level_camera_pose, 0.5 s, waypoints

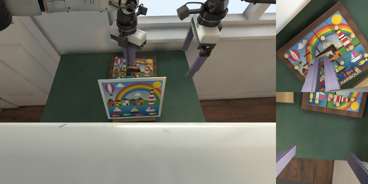R 200 387 350, 0 100 0, 3 0 100, 128. L -36 445 391, 0 100 -1, 86 0 -51, 10. Base. Head 0 62. Camera 524, 0 88 47, 100 0 0
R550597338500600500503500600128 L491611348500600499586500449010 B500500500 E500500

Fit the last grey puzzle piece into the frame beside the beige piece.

L494617347501600499593499463000 E499500
